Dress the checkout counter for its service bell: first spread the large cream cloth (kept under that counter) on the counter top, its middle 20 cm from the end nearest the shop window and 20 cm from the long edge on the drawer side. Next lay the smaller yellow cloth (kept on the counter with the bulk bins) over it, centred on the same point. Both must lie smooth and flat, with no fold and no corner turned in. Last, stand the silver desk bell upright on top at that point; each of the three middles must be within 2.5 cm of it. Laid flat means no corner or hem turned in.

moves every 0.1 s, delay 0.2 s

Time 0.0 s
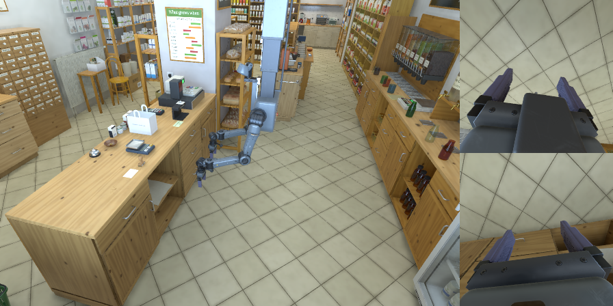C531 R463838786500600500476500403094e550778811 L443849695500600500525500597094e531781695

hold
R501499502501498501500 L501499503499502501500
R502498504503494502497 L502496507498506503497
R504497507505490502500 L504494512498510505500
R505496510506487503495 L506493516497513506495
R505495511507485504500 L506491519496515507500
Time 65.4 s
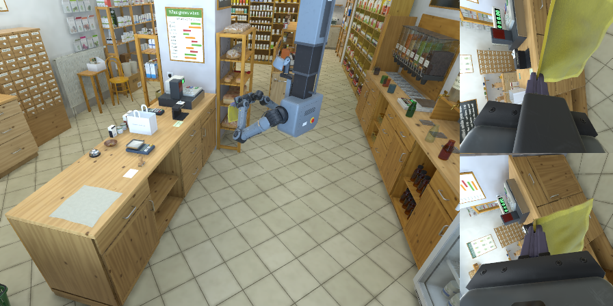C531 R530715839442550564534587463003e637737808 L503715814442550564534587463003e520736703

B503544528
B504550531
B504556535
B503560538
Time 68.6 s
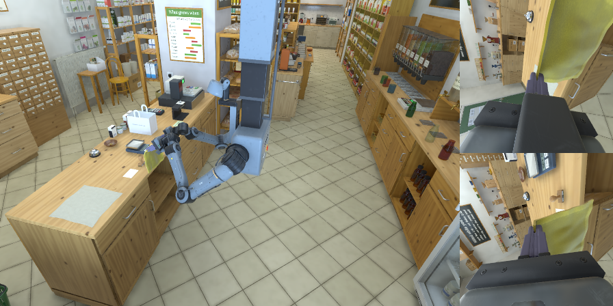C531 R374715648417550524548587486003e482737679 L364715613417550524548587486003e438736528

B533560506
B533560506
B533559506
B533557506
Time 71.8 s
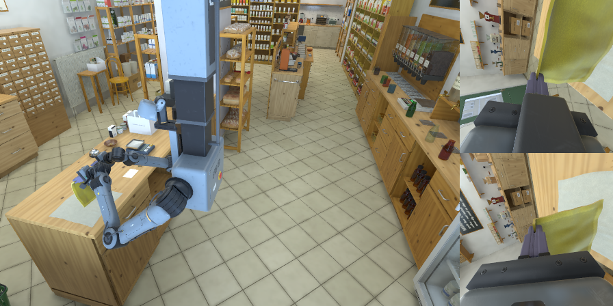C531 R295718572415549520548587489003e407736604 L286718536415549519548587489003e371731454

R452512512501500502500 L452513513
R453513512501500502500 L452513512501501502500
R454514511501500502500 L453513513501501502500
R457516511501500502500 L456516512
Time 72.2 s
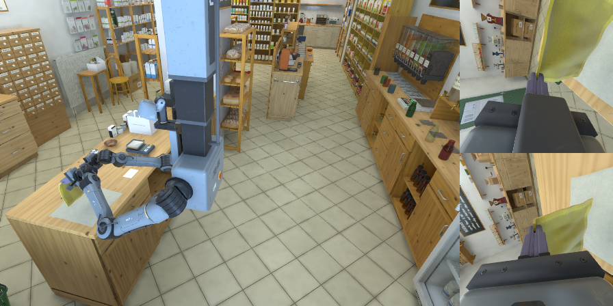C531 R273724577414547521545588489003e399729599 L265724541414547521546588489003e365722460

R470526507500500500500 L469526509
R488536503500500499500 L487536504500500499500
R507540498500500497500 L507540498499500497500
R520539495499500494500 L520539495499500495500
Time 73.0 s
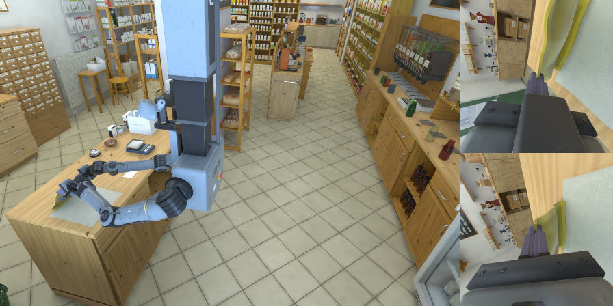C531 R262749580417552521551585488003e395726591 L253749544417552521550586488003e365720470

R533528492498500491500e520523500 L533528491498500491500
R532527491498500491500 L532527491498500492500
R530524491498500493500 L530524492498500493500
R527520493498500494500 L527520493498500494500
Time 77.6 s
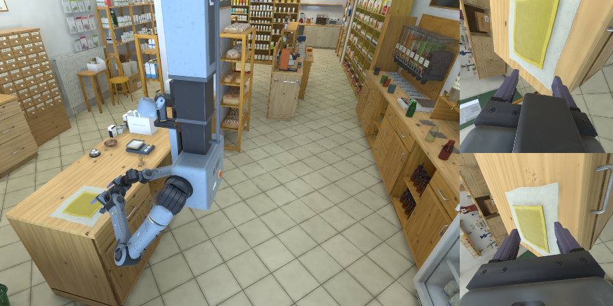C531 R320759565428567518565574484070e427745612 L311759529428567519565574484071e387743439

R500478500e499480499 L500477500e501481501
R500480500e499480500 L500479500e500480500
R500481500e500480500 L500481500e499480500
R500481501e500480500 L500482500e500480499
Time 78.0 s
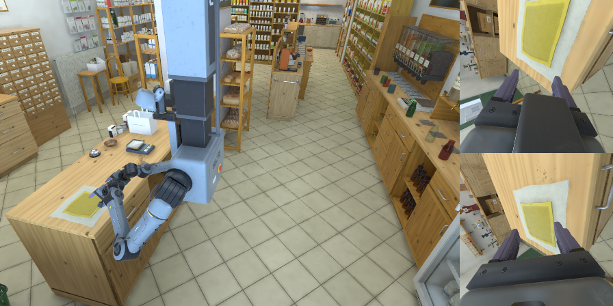C531 R320748565428567518565574484070e426735611 L311749529428567519565574484071e388734440

R500483501e500480500 L500483500e500479499
R500487500e500480501 L500487500e498478497
R500494500e500488501 L499493500e498487497
Re500497500 Le500497499
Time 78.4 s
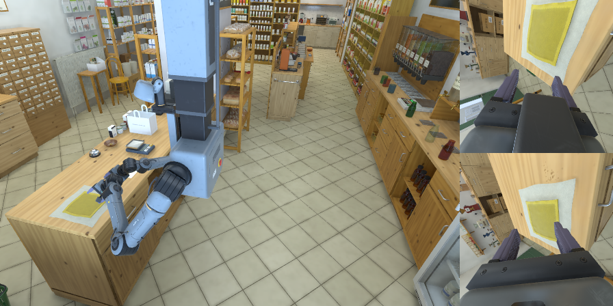C531 R320740565428567518565574483070e426726611 L311740530428567519565574484071e388725440

L501500500
hold
hold
hold
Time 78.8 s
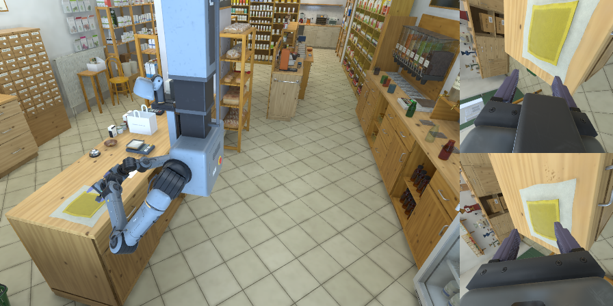C531 R320740565428567518565574484070e427724612 L311740529428567519565574484071e387722439

L500500500 B500497504
B502493513
B503488523
B505482532
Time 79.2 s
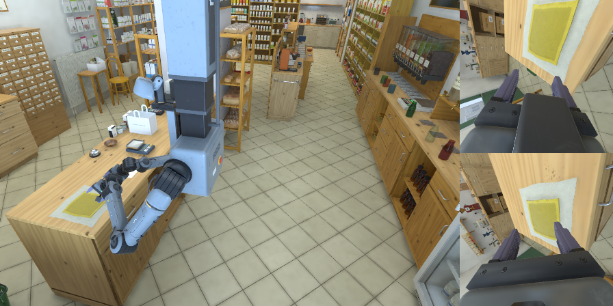C531 R319740564428567517565574484070e426724612 L311740529428567518565574484071e388722439

B506477540
B507473548
B508470556
B510466562
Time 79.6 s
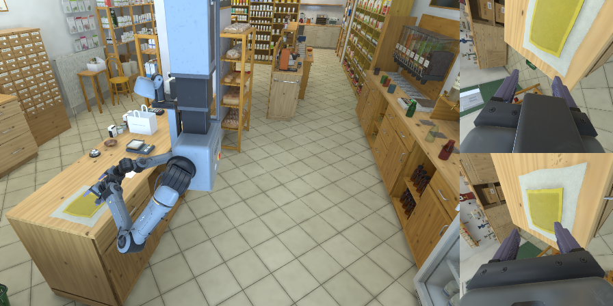C531 R314740558427567509567574491070e417724616 L310740521427567510567574491071e395722440

B511463567
B512461572
B513459575
B513458578
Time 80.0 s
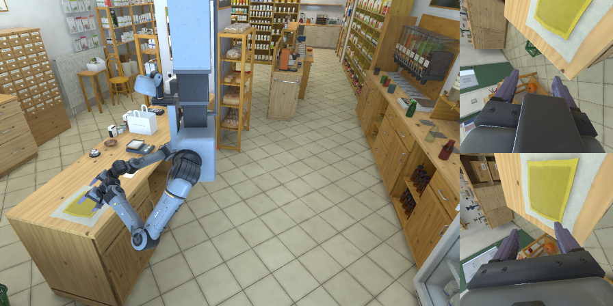C531 R307740544426567495567574505070e397723621 L310740507426567496567574505071e409722444

B513457579
B513457578
B513458576
B512460574
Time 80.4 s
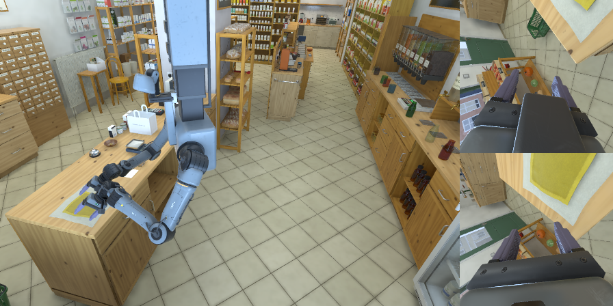C531 R302740525430567477564574521070e371723622 L314740491429567478564574521071e425722453

B511462571
B511465566
R501500500 B510468559
B508471552
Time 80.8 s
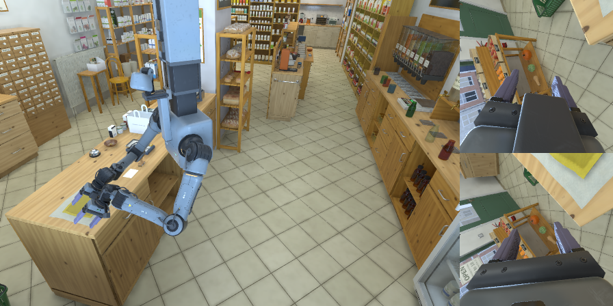C531 R302740507437567462558574535070e346723617 L321740476436567462557574535071e437722465

B506475545
B505480537
B504485528
B501492519
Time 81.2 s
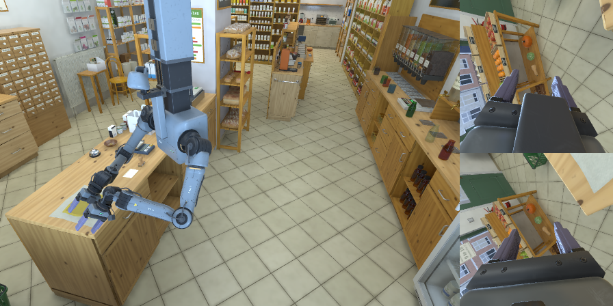C531 R304740495443567452551574543070e329723610 L327740468443567453551574543071e445722476

B499498510
R502501500500500500500
hold
hold
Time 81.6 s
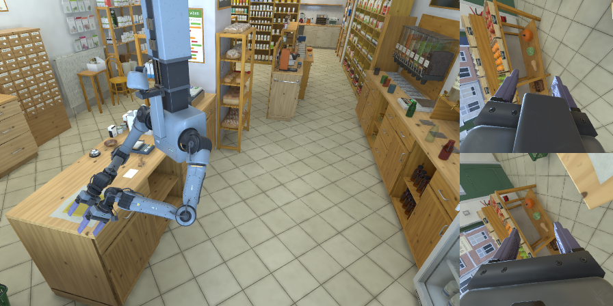C531 R306740491446567449549574546070e324724606 L331740465445567450549574546071e448722480

hold
hold
hold
hold
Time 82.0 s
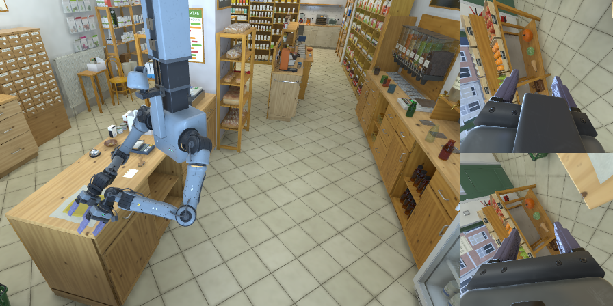C531 R306740491446567449549574546070e324723606 L331740465445567450549574546071e448722479

R496501512501501501524
R491503525503501501500
R486504538505502502500
R484505547506503503500
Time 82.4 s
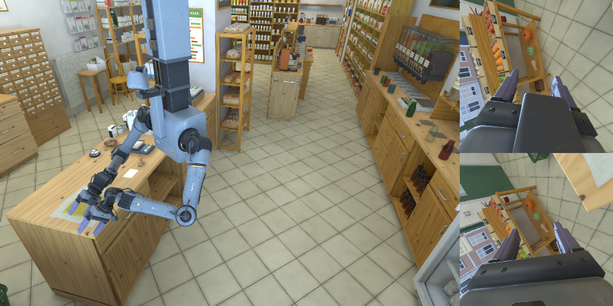C531 R305740495445567451549574546070e323723608 L331740464445567450549574546071e448722479

R482505550506503503500
R482506550506502502500
R483505549505502502500
R483505549506503503500
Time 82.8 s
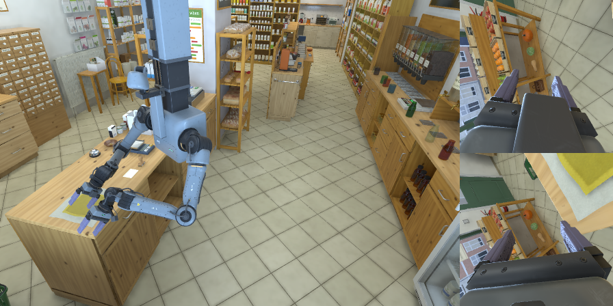C531 R297742515440569459548572551094e321722624 L331740465445567450549574546071e448722480

R482505550506503503500
R481505550506503503500
R483506549506503503500
R482505549506503503500
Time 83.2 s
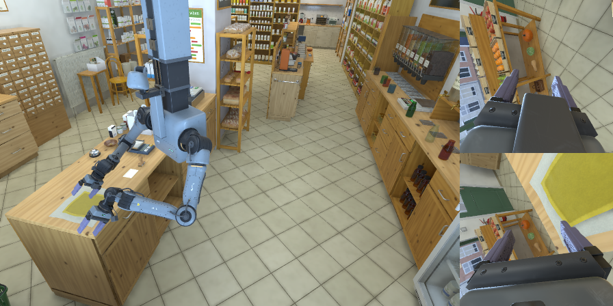C531 R289744538436570467547569555094e323720643 L331740465445567450549574546071e448722480

R482504550506503503500
R483505550506503503500
R483505549506502502500
R482505548506502501500e543508524
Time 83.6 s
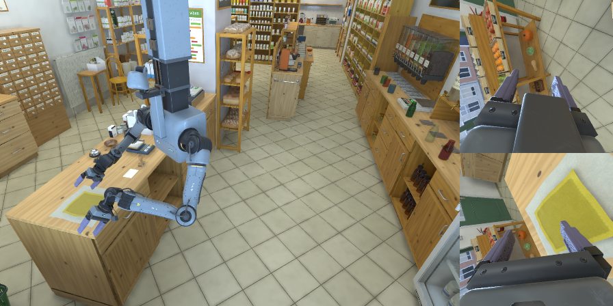C531 R281747560432569476546566559094e328714661 L331740465445567450549574546071e448722480

R484505549506502501500e548512517
R483504549507501501500e549513511
R482504550507501500500e548516501
R481505550507501500500e544516493
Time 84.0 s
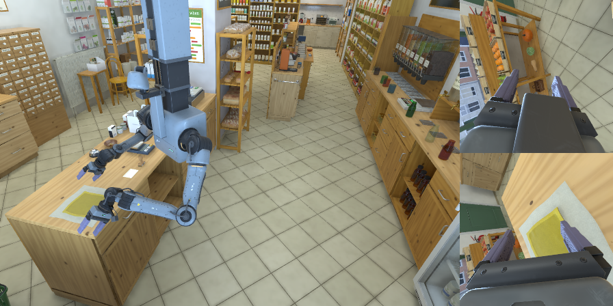C531 R273749582430570484546561564094e346717672 L331740464445567450549574546071e448722480

R482506550508501499500
R483506551508500499500
R483505550507500498500
R484506551508500497500
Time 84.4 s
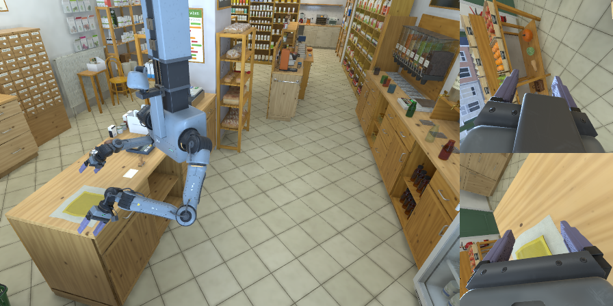C531 R265752604431572493547553571094e367725669 L331740464445567450549574546071e448722479

R484506549508499497500
R484506549508499496500
R484506550508499495500
R484506549508499496500e486493508
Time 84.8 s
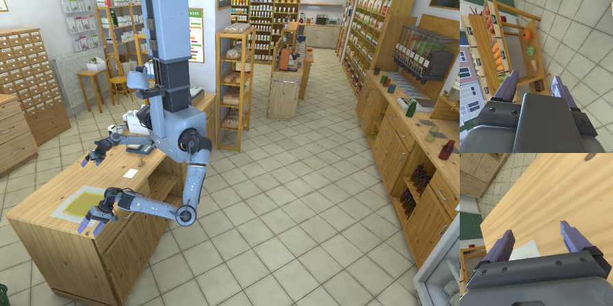C531 R258754626434575500548542577094e370727666 L331740464445567450549574546071e448722479

R484506549508499496500e487490512
R485507550509499495500e485487515
R484506550509498495500e485484517
R484506549508498496500e486483517
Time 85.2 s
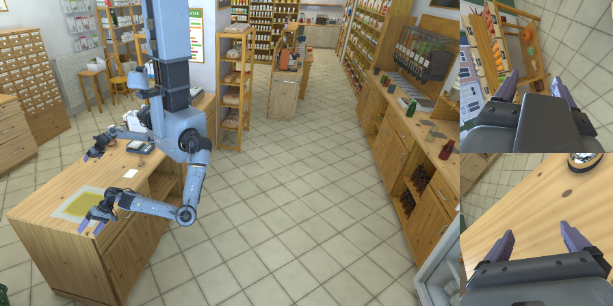C531 R250758649439579509549528582094e364724669 L331740465445567450549574546071e448722479

R485506549508499496500e486482516
R485506549508499496500e485482515
R484505549509499496500e484480514
R485505548508499496500e483480513
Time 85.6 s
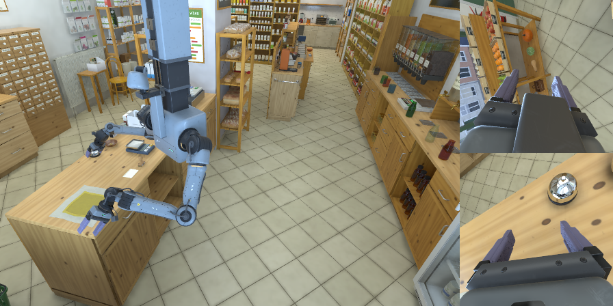C531 R243760671445581517548514587094e357717677 L331740465445567450549574546071e448722479

R488504538506499497500e486484509
R492503526505499498500
R496502513
R498501506501500499500
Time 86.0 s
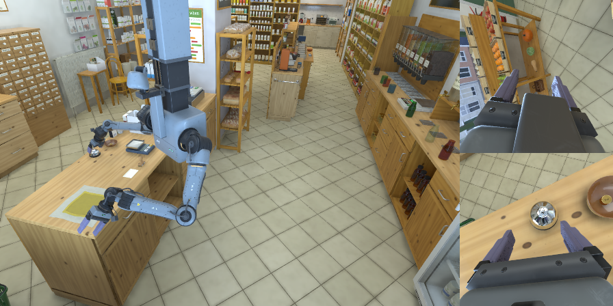C531 R237762690448582525547502588094e350709682 L331740465445567450549574546071e448722479

hold
hold
hold
hold
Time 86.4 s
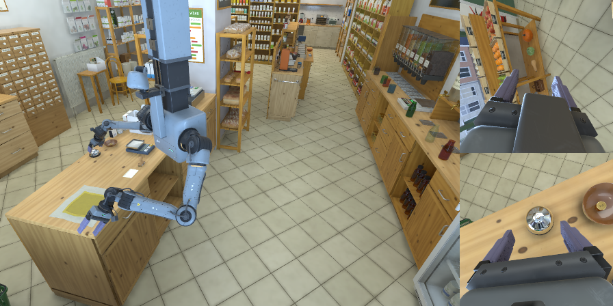C531 R236763692449582526547500588094e348707683 L331740465445567450549574546071e448722479

hold
R497504503
R493509506
R488514509
R486517510
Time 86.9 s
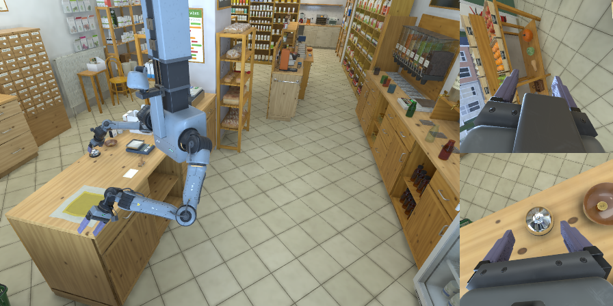C531 R235764693450582527547500588094e348706683 L331740465445567450549574546071e448722479

R488517509501500501500
R491516507
R494515505
R495514503
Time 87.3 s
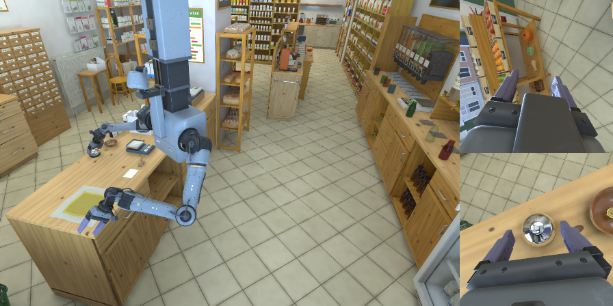C531 R229772697449582527547500588094e342705681 L331740465445567450549574546071e448722479

R496514503
R496514502
R497508501
hold
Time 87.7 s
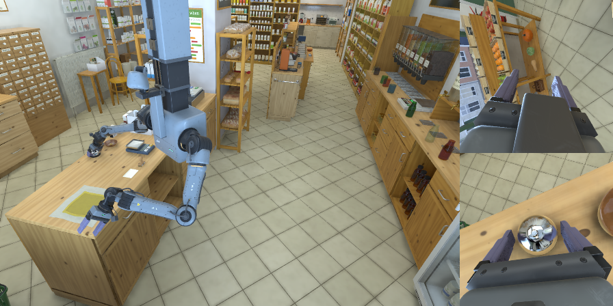C531 R227778699449582527547500588094e339705679 L331740465445567450549574546071e448722479

hold
R501500500500500500476
hold
R500500500
hold
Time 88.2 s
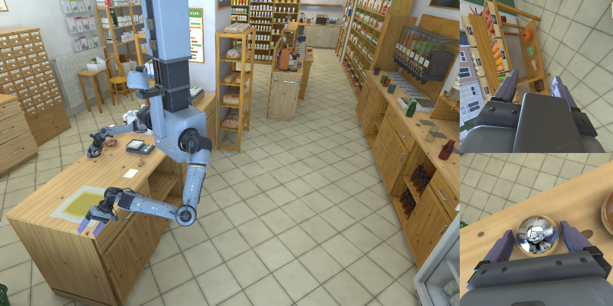C531 R227780699449582527547500588094e338705679 L331740465445567450549574546071e448722479

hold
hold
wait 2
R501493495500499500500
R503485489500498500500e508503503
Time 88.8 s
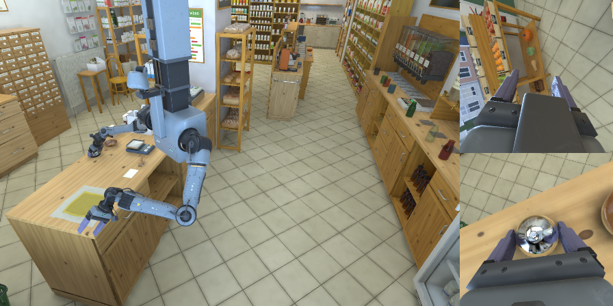C531 R227780699449582527547500588083e338705679 L331740465445567450549574546071e448722479

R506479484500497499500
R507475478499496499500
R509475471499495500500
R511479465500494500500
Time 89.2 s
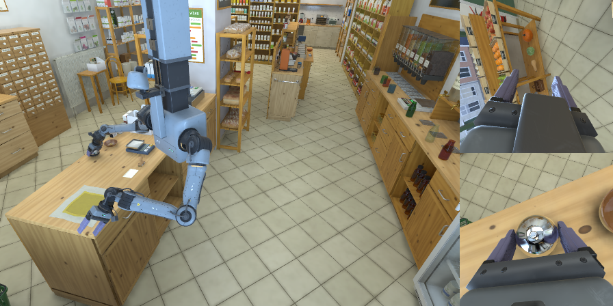C531 R229772693448582525543500590083e341706680 L331740464445567450549574546071e448722479

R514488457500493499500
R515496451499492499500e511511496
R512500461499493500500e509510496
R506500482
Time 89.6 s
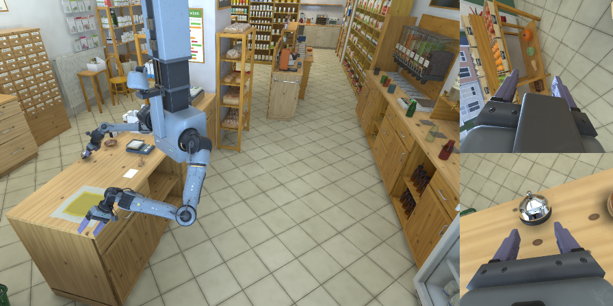C531 R234764676446582520534500594070e346707681 L331740465445567450549574546071e448722479

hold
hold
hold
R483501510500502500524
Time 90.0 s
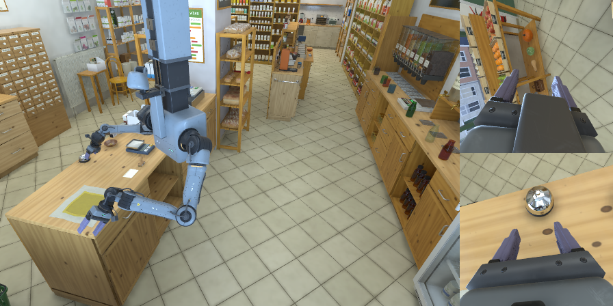C531 R237764669445582517530500595070e349710681 L331740465445567450549574546071e448722480

R467502520500504500500
R467499519500504500500
R479500513
R490502507501501500500
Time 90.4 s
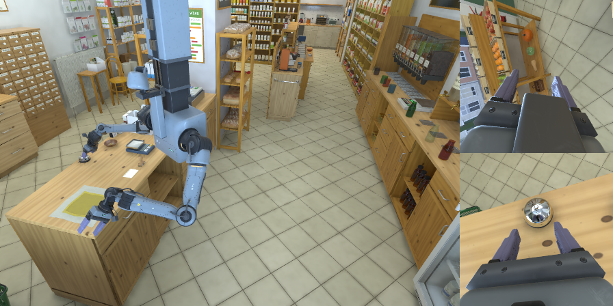C531 R227765674446582519534500594070e342707679 L331740465445567450549574546071e448722479

R496501503
R498500501
hold
hold
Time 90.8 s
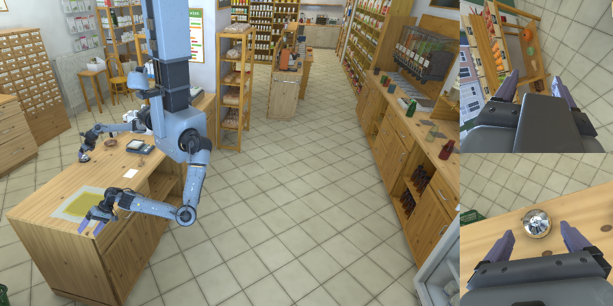C531 R223765677447582520535500594094e336705678 L331740464445567450549574546071e448722479

R493508502499501500500
R485516505
R484516505500500501500
R489515504
